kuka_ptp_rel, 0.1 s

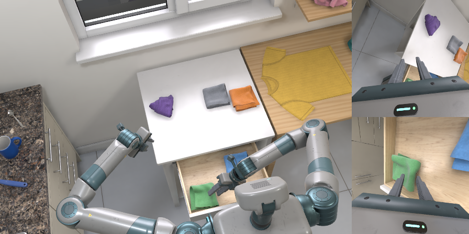R joints 66 28 -105 129 -134 52 110, 369 65 724, 0 56 -83, 0 -83 -56, 42. L joints 98 68 -93 120 -92 69 88, 583 321 961, 34 -25 -91, 50 -77 40, 40. Torso joints 641. Base. Camera -280 254 2536, 52 -5 -85, -22 -97 -8

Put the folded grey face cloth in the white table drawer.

R: PTP_REL {A1 1.96, A2 0.16, A3 0.05, A4 1.17, A5 1.89, A6 1.18, A7 0.54}
L: PTP_REL {A1 0.05, A2 -0.01, A3 0.03, A4 0.00, A5 0.05, A6 0.06, A7 0.00}
